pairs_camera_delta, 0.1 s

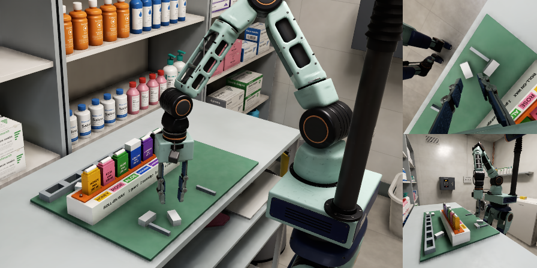R -84 171 1354, -7 90 44, -95 7 -30, 41. Base. Camera 847, 6 -90 -44

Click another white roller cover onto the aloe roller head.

position x=+8 y=+21 z=-4 rotation rx=+0.3 ry=-3.9 rz=-1.9
